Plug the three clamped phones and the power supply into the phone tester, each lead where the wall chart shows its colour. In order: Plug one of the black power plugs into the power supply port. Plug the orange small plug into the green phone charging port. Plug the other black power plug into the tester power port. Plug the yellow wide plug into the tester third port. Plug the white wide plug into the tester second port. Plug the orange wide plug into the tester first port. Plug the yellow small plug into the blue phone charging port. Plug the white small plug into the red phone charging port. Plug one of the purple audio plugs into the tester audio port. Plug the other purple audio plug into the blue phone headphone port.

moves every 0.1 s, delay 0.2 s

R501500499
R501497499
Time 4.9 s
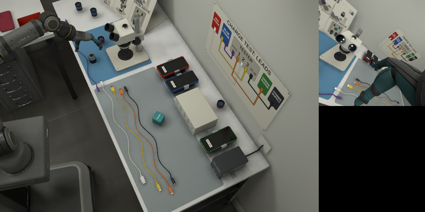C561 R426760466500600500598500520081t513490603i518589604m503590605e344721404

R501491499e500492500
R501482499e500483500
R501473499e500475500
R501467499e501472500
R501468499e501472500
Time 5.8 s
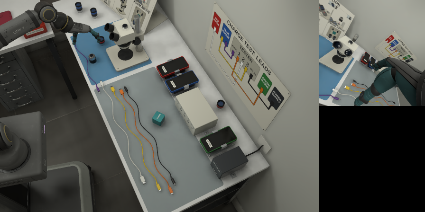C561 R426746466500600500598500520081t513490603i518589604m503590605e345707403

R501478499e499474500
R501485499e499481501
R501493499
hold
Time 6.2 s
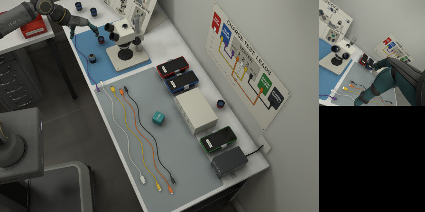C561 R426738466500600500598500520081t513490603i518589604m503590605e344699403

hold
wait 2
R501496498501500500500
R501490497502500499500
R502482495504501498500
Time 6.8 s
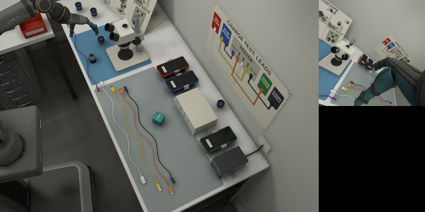C561 R426737466500600500598500520081t513490603i518589604m503590605e344698403

R502473493506501497500
R502465490508501497500
R503457486510502496500
R503451482512502496500e492486479
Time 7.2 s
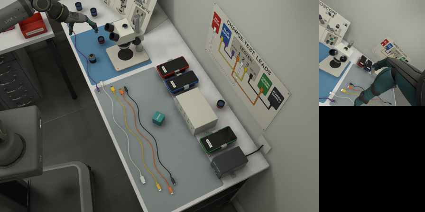C561 R426731464503600504598497519081t513490603i518589604m503590605e343695400

R503446478515503496500
R503443474518504498500
R503444472521504500500
R504448471523505502500
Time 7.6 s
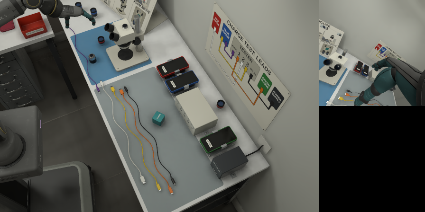C561 R427715459508598518598489516081t513490603i518589604m503590605e340690392

R505455473524505505500e502482461
R507463475526506509500e507483459
R510472478527506513500e513484459
R515483480528507517500e518486462
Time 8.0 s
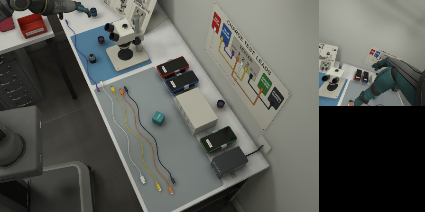C561 R427698451508590543599488507081t513490603i518589604m503590605e340684380

R520495483527509520500e524489465
R526509487525510524500e531491470
R530524493522511527500e537494476
R532540500518512529500e541496484
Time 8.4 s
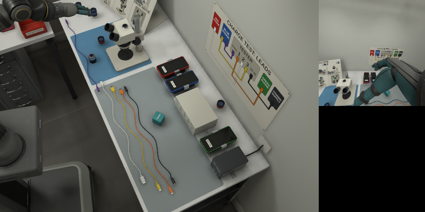C561 R431692446497573569600506498081t513490603i518589604m503590605e346680368

R531557506514513531500
R527573512509514531500
R521585516505515531500e541506512
R513595519500515529500e537509521
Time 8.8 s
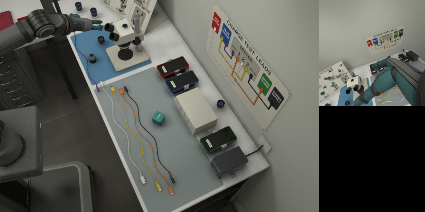C561 R441704446487554583591539489081t513490603i518589604m503590605e360680364

R505603520495516527500e532512531
R498610518490517524500e526514539
R492607512487517519500e518516543
R487601506485516514500e509518547
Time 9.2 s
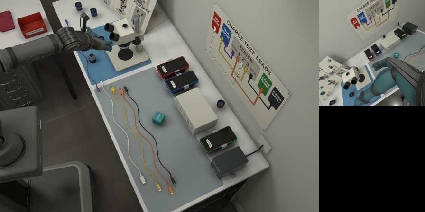C561 R445735452485548586571566475081t513490603i518589604m503590605e372683372

R485593499483515509500e500519549
R485582494482515504500e491520549
R487570490482514499500e482521548
R490556487483513494500e475522545
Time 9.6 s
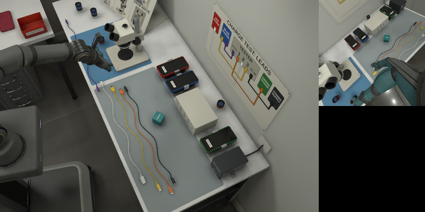C561 R442769454491560579552571453081t513490603i518589604m503590605e374689387

R495543483484512490500e469522541
R501531477485510486500e464522537
R509520466484509484500e462523533
R517510454482507483500e463523529
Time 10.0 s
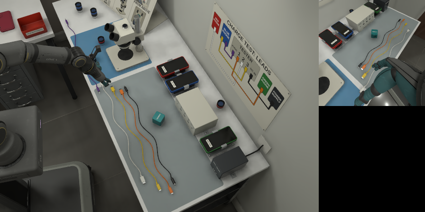C561 R439788450506574567547557433081t513490603i518589604m503590605e366696401

R523500441480507484500e468523524
R526492432479506486500e473522520
R525487428480507488500e478521516
R522483428481507490500e482520514
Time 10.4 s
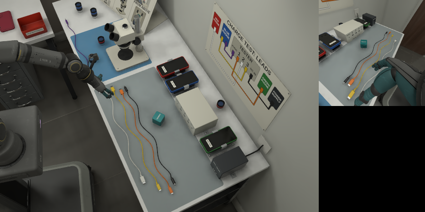C561 R445792434525583549549533420081t513490603i518589604m503590605e355703409

R517481432482506492500e486518512
R513480439484506494500e489515510
R509481449487505496500e492513508
R506484459490504497500e494511506
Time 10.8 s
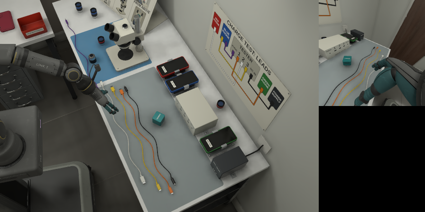C561 R451787411537588529546510412081t513490603i518589604m503590605e350708413

R504488470493503498500
R502492481495502499500
R501496490
hold
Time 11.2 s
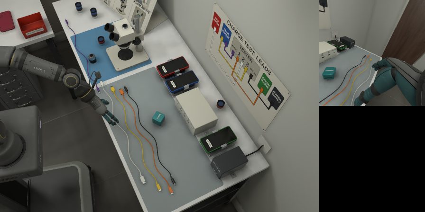C561 R453781397541590517542498409081t513490603i518589604m503590605e349711415

hold
hold
R501500499
hold
hold
R502500498
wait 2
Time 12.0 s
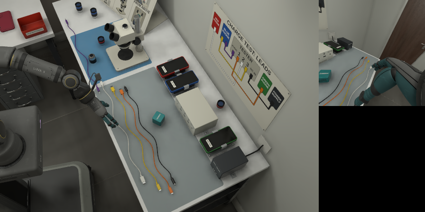C561 R453781396541590515542497409081t513490603i518589604m503590605e348711415

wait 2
Rm500499500
Ri498500500m500487500
Ri497500500m500460488
Ri496500500m501454471
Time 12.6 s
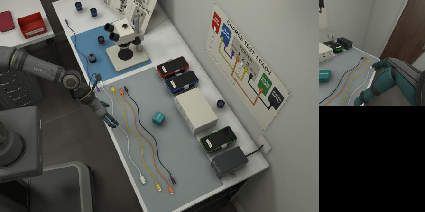C561 R454781396541590515542497409081t513490603i518589604m503589605e349711415

Ri497500500m502466461
Rm502485470
Rm501496485
hold
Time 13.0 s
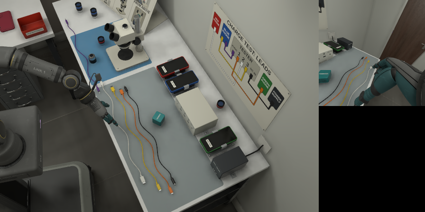C561 R454781396541590515542497409062t513490603i514589604m505539572e349711415

hold
B502498501
B508492506
B517484512
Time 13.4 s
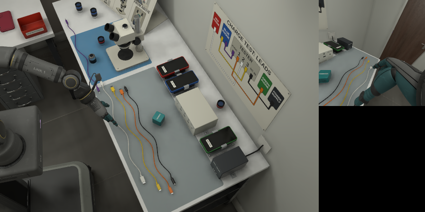C561 R454781396541590515542497409061t513490603i513589604m505537563e349711415

B527476518
B535468523
B541462527
B545459531
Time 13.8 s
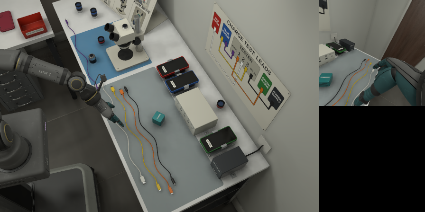C561 R463781394540590517546497411061t513490603i513589604m505537563e358711408

B549456533
B550455533
B549456533
B546459531
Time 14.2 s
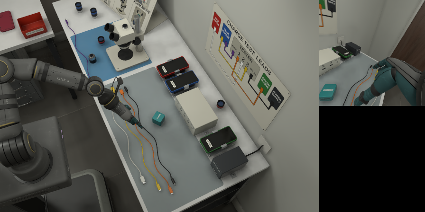C561 R483781392538590521554497416061t513490603i513589604m505537563e376711396

B541462528
B535468523
B527475518
B518484512
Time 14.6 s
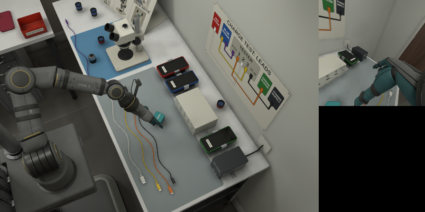C561 R500781392536590524561497421061t513490603i513589604m505537563e393711387

B509492506
hold
hold
hold
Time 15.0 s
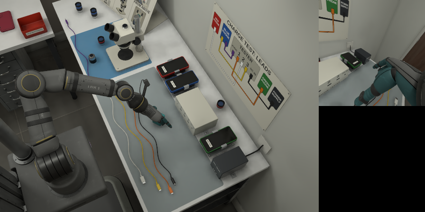C561 R505781392536590525562497422061t513490603i513589604m505537563e398711385

hold
R502505498500501500500t500501500i500499500
R503511497t500507501i500493501
R504521496500503500500t500510499i499489496
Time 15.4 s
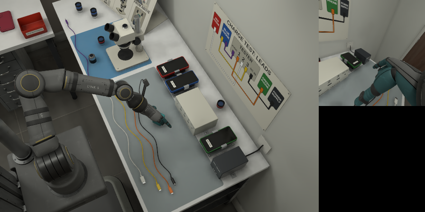C561 R505781392536590525562497422060t513490603i513588604m505537563e398711386

R506529495500504500500t500512494i500485489
R507536494500505500500t500513487i500488487
R508539493500506500500t500510488i501490491
R507537492501506501500t500510492i501490497
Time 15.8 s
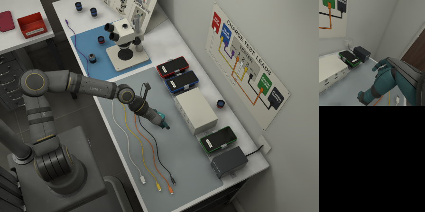C561 R506790391537590523559496419036t513505598i513570595m505537563e401716389

R506532493501505501500t500509497
R505523495t500506499i500495500
R504516497500502500500i500496500
R502508498
